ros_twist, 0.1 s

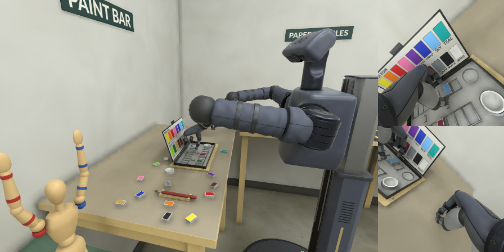R 495 -313 66, 5 2 -100, 97 25 5, 0, tips 14 37 123, 19 49 125, 6 44 68, -10 41 61, -21 40 55. L 546 -51 35, 5 0 -100, -100 -4 -5, 25, tips 15 -19 125, 15 -73 125, 7 -44 66, -10 -42 59, -22 -41 54. Camera 226 866 433, 33 -90 -28, -94 -34 -1

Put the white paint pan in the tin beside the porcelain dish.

right_twist: {linear: {x: 0.000, y: 0.000, z: 0.000}, angular: {x: 0.00, y: 0.00, z: 0.00}}
right_gripper: {position: 0.000}
right_thumb: {thumb_x: 0.000, thumb_y: 0.000, thumb_z: 0.000}
right_index: {index_x: 0.000, index_y: 0.000, index_z: 0.000}
right_middle: {middle_x: 0.000, middle_y: 0.000, middle_z: 0.000}
right_ring: {ring_x: 0.000, ring_y: 0.000, ring_z: 0.000}
right_little: {little_x: 0.000, little_y: 0.000, little_z: 0.000}
left_twist: {linear: {x: -0.063, y: 0.176, z: 0.038}, angular: {x: -0.16, y: 0.00, z: -0.36}}
left_gripper: {position: 0.028}
left_thumb: {thumb_x: 0.000, thumb_y: 0.000, thumb_z: 0.000}
left_index: {index_x: 0.000, index_y: 0.000, index_z: 0.000}
left_middle: {middle_x: 0.000, middle_y: -0.003, middle_z: 0.015}
left_ring: {ring_x: 0.000, ring_y: 0.006, ring_z: 0.023}
left_little: {little_x: 0.003, little_y: 0.010, little_z: 0.020}
